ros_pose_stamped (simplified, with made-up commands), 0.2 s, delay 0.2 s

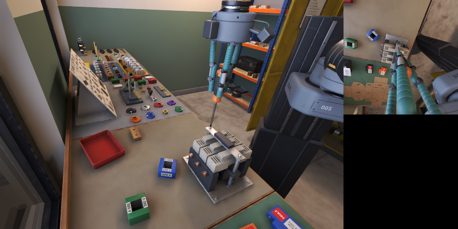R 252 -329 1143, -3 0 -100, -95 -32 2, 31. Base. Camera 739 -276 1345, -78 -32 -54, -41 91 4
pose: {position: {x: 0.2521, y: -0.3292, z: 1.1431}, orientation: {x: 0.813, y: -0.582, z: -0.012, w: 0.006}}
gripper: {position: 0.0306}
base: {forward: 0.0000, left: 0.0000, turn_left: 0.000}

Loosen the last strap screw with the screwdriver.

pose: {position: {x: 0.2517, y: -0.3273, z: 1.1421}, orientation: {x: 0.989, y: -0.149, z: -0.013, w: 0.012}}
gripper: {position: 0.0198}
base: {forward: 0.0001, left: 0.0001, turn_left: 0.000}
